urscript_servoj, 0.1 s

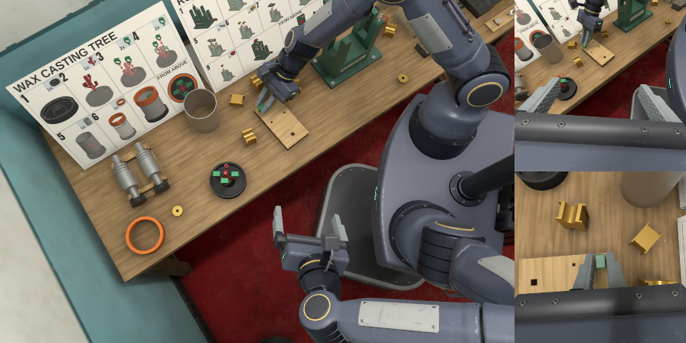R joints -14 50 -25 104 76 28 53, 530 -114 853, 33 46 -83, 81 -58 0, 16. L joints 8 -4 -17 120 36 68 50, 348 208 1103, 25 -76 -60, -97 -16 -20, 110. Torso joints 538. Base. Camera 399 347 1873, 9 -25 -96, -96 -27 -2
servoj([-0.2517, 0.8730, -0.4398, 1.8231, 1.3343, 0.4864, 0.9308]) # right
rq_move(217) # right
servoj([0.1398, -0.0741, -0.3003, 2.0968, 0.6302, 1.1792, 0.8771]) # left
rq_move(0) # left
set_torso([0.538])
set_base([0.000, 0.000, 0.0000])

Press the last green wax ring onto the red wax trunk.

rq_move(255) # right
set_base([0.000, 0.000, -0.0001])
